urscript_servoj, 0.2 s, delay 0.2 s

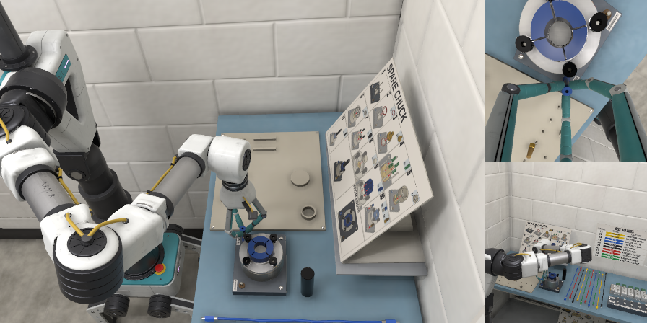R joints 98 54 -112 127 83 -75 -106, 468 -206 64, 0 -1 -100, -100 1 0, 11, tips 0 -9 198, 9 6 199, -13 7 199. Torso joints 416. Base. Camera 591 -821 1073, -10 64 -76, 99 5 -9
servoj([1.7036, 0.9463, -1.9584, 2.2213, 1.4430, -1.3097, -1.8565])
rq_move(240)
set_thumb([0.000, -0.009, 0.198])
set_index([0.009, 0.006, 0.199])
set_middle([-0.013, 0.007, 0.199])
set_torso([0.416])
set_base([0.000, 0.000, 0.0000])

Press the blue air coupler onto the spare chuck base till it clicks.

servoj([1.6947, 0.9607, -1.9544, 2.2070, 1.4565, -1.2881, -1.9361])
rq_move(239)
set_thumb([-0.001, 0.006, 0.193])
set_index([-0.013, -0.006, 0.189])
set_middle([0.013, -0.006, 0.186])
set_base([0.000, 0.000, 0.0001])
